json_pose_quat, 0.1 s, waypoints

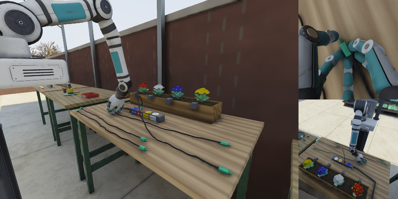R 501 241 823, -8 64 -76, 10 -76 -65, 37, tips 0 -40 146, 14 -4 147, 12 16 146, -11 15 146, -15 -5 147. Base. Camera 27 -643 1119, 68 70 -22, 72 -70 -3
{"arm": {"position": [0.501, 0.241, 0.823], "rotation": [0.344, -0.937, -0.060, 0.020], "gripper": 0.037, "thumb": [0.000, -0.040, 0.146], "index": [0.014, -0.004, 0.147], "middle": [0.012, 0.016, 0.146], "ring": [-0.011, 0.015, 0.146], "little": [-0.015, -0.005, 0.147]}, "base": [0.000, 0.000, 0.000]}

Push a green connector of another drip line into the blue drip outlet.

{"arm": {"position": [0.501, 0.243, 0.826], "rotation": [0.421, -0.905, -0.057, 0.029], "gripper": 0.030, "thumb": [0.000, -0.035, 0.146], "index": [0.012, -0.004, 0.147], "middle": [0.010, 0.014, 0.146], "ring": [-0.008, 0.012, 0.146], "little": [-0.014, -0.005, 0.146]}}
